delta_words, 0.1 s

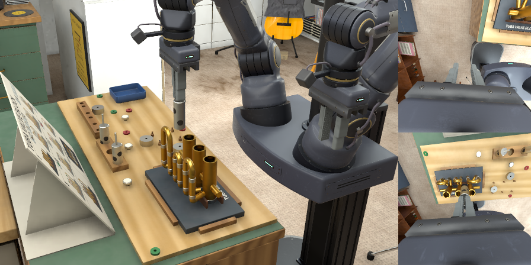R -42 445 989, 0 100 1, -44 0 90, 4. L 260 459 815, 0 100 0, -44 0 90, 30. Base. Camera 1583, 0 48 88, 100 -1 0

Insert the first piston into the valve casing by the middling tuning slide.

R right 39 down 16 near 33 tipaway 0 close 4 L right 0
